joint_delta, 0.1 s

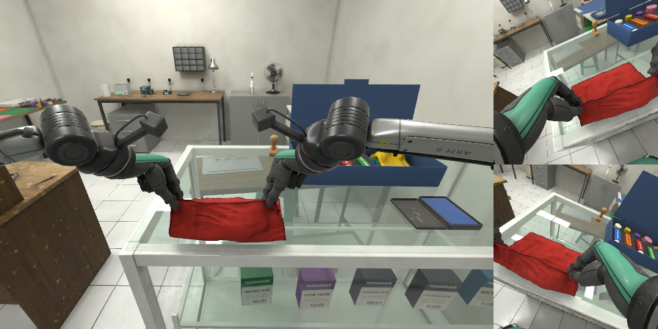R joints 114 47 -99 115 -106 61 -98, 502 -49 93, -1 33 -94, 100 -1 -2, 0, tips 14 40 125, 24 46 124, 5 46 125, -10 43 56, -22 42 51. L joints 113 64 -99 118 79 -58 66, 499 145 87, -2 -33 -94, -100 1 1, 0, tips 15 -40 125, 24 -50 125, 6 -48 125, -10 -43 56, -22 -41 51. Torso joints 287. Base. Head 0 23. Camera 130 0 365, 89 0 -46, 0 -100 0

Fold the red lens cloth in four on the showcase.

R488467504421553508438500t502516494i498494497m500493496r500500500l500500501 L491446506420545479460500t501484495i498509497m500506497r500500500l500500500 B500500500
